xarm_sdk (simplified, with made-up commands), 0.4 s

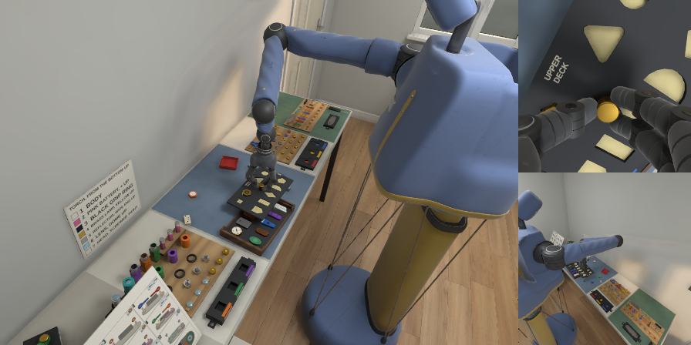R 585 -35 925, 0 0 -100, -99 -12 0, 11, tips 0 -17 176, 15 15 177, -15 16 178. Base. Camera 520 1071 1901, 5 -77 -63, -99 -13 7
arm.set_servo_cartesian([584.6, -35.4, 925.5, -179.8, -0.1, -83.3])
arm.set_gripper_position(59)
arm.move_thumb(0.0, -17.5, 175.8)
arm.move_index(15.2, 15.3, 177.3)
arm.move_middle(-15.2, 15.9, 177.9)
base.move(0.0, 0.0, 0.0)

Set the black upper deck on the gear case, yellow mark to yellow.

arm.set_servo_cartesian([583.7, -5.7, 925.3, -179.6, 0.2, -83.5])
arm.set_gripper_position(0)
arm.move_thumb(0.0, 0.2, 168.0)
arm.move_index(15.2, 2.5, 172.3)
arm.move_middle(-15.2, 1.2, 172.1)
base.move(0.0, -0.1, 0.0)
